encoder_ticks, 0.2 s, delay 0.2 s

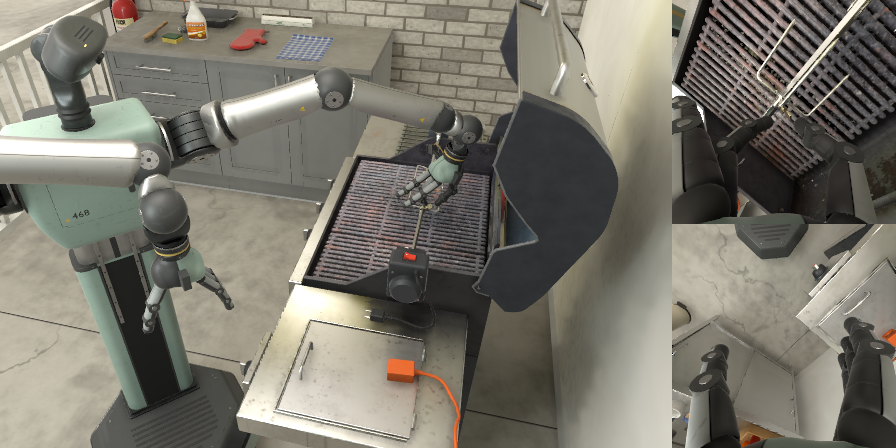R joints 130 0 -110 89 -71 41 89, 482 61 294, 0 0 -100, 0 100 0, 126, tips 0 -75 145, 23 74 147, 0 74 147, -23 74 147. L joints 133 54 135 49 10 79 22, 316 793 177, -18 -20 -96, 16 96 -23, 23, tips 0 21 145, 23 -98 133, 0 -20 146, -23 -101 131. Torso joints 788. Camera 1251 -64 1056, -68 40 -61, 51 86 -1
3532,2043,800,3060,1242,2512,3062,126,0,-75,145,23,74,147,0,74,147,-23,74,147,3566,2667,3584,2609,2160,2948,2303,23,0,21,145,23,-98,133,0,-20,146,-23,-101,131,788

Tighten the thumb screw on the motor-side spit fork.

3532,2044,799,3060,1242,2512,3062,126,0,-75,145,23,74,147,0,74,147,-23,74,147,3530,2680,3602,2599,2160,2946,2302,24,0,21,145,23,-102,129,0,-21,146,-23,-103,129,788
